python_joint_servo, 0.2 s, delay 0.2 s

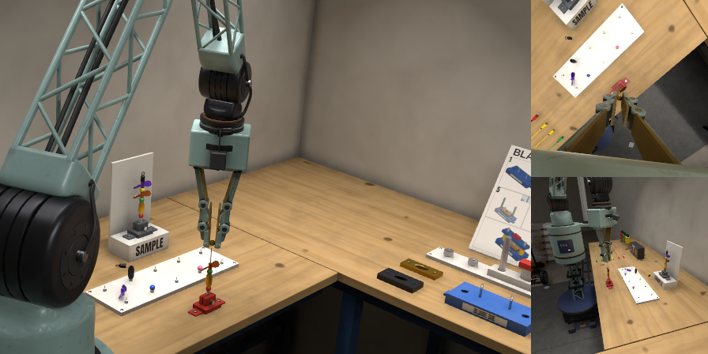R joints -23 41 112 0 27 -17, 693 280 173, 1 1 -100, 64 -77 0, 10. Torso joints 241. Base. Camera -582 -853 940, 74 58 -34, 64 -76 9
arm.servo_j([-0.399, 0.718, 1.947, 0.006, 0.469, -0.302])
arm.gripper.move(0.010)
torso.move(0.241)
base.move(0.000, 0.000, 0.000)

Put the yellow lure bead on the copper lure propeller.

arm.servo_j([-0.401, 0.725, 1.950, 0.005, 0.459, -0.299])
arm.gripper.move(0.000)
